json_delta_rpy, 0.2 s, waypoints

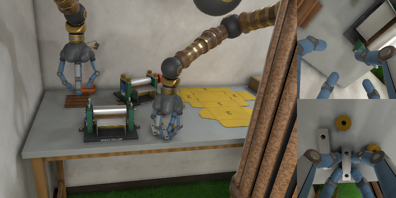R 349 208 19, 0 -1 -100, -85 -53 1, 32, tips 0 -26 179, 25 1 180, 0 26 180, -25 0 180. L 537 536 188, 0 0 -100, -15 -99 0, 55, tips 0 37 179, 67 0 179, 0 -37 179, -67 0 179. Base. Camera -489 649 594, 84 -35 -41, -36 -93 6

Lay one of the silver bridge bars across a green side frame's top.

{"right": {"position": {"x": 0.0, "y": 0.7, "z": 0.2}, "rotation": {"roll": 0.1, "pitch": 0.0, "yaw": 0.0}, "grip": 0.04, "thumb": {"thumb_x": 0.0, "thumb_y": 11.0, "thumb_z": -6.0}, "index": {"index_x": -15.0, "index_y": -1.0, "index_z": -9.0}, "middle": {"middle_x": -1.0, "middle_y": -16.0, "middle_z": -9.0}, "ring": {"ring_x": 15.0, "ring_y": 0.0, "ring_z": -9.0}}, "left": {"position": {"x": 0.2, "y": 0.2, "z": -0.2}, "thumb": {"thumb_x": 0.0, "thumb_y": 0.1, "thumb_z": 0.0}, "index": {"index_x": 0.1, "index_y": 0.0, "index_z": 0.3}, "middle": {"middle_x": 0.0, "middle_y": -0.1, "middle_z": 0.0}, "ring": {"ring_x": 0.4, "ring_y": 0.0, "ring_z": 0.0}}, "base": {"forward": 0.1, "left": 0.0, "turn_left": 0.0}}
